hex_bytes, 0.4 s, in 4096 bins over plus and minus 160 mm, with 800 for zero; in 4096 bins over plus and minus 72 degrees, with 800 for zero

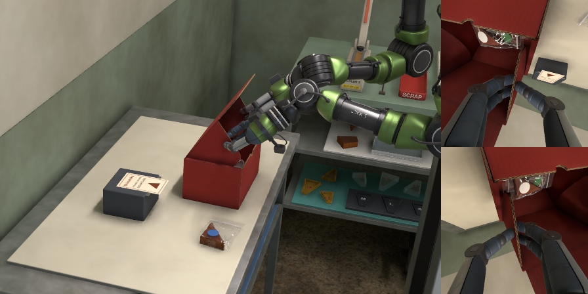R 123 803 1820, -79 60 -7, -10 -25 -96, 0, tips 0 -8 144, 12 7 146, -12 8 146. L 73 806 1636, -65 61 46, -39 25 -89, 0, tips 0 8 144, 12 -6 145, -12 -8 146. Base. Camera 1849, 3 45 89, 100 -6 0

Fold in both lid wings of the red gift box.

9337C18437DF6EA783FFF8007C082280082C81980082E81792883984081F6E186FFFF80083881D8007DC8168007D7818800800800
